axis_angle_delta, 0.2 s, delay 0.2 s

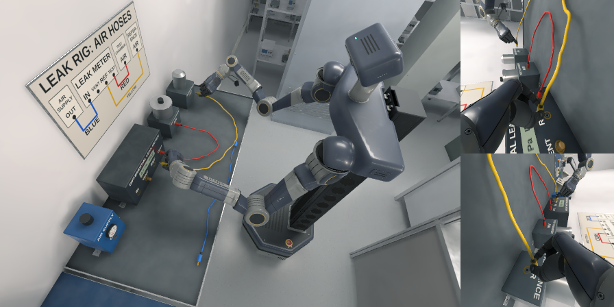R 677 -281 87, 73 2 -68, -2 100 1, 2, tips 15 35 125, 16 59 126, 7 45 63, -10 43 55, -22 42 51. L 677 215 88, 74 -1 -67, 1 100 1, 1, tips 15 -36 124, 16 -59 125, 7 -45 63, -10 -42 56, -22 -42 51. Base. Camera 345 685 943, 7 -58 -81, -97 -24 9

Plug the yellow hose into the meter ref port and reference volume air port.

right position: 1.6 -0.4 -2.5; rotation: -0.80 -0.60 0.05 0.4; gripper: 0.0; thumb: 0.1 1.4 -0.4; index: 0.2 -1.5 -0.5; middle: 0.0 0.0 0.0; ring: 0.0 0.0 0.0; little: 0.0 -0.1 0.1
left position: 1.7 0.4 -2.6; rotation: -0.12 0.85 -0.52 0.9; gripper: 0.0; thumb: 0.3 -2.6 -1.2; index: 0.5 2.6 -1.2; ring: 0.0 0.0 0.0; little: 0.0 0.0 0.0
base: 0.0 0.0 0.0
